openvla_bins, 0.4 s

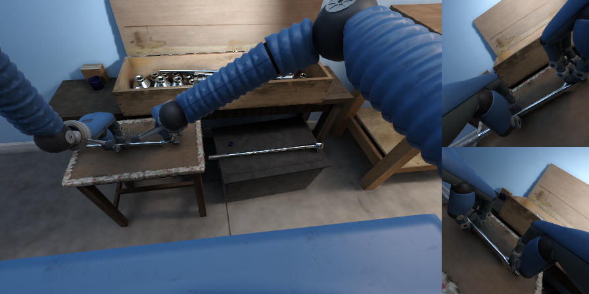R -214 -39 854, -5 54 84, -36 -79 49, 0, tips 24 70 196, 38 83 199, 8 83 198, -22 85 194. L -424 -12 854, -1 50 87, 11 86 -49, 10, tips 27 -55 198, 38 -91 200, 7 -92 199, -22 -93 193. Camera 1240, 0 -63 -78

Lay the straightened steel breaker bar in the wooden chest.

126 129 129 128 128 128 0 128 129 128 128 127 128 128 128 128 128 128 128 125 128 128 128 125 129 0 128 128 128 128 128 128 128 128 128 128 128 128
